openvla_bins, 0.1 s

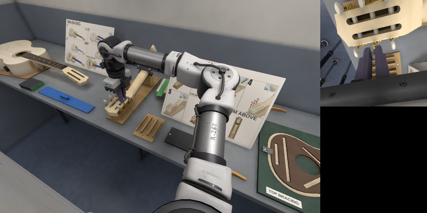R -166 -36 655, 0 72 69, 45 -62 64, 7. Camera 1416, 0 -71 -71

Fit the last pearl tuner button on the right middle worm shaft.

128 129 129 128 128 128 1
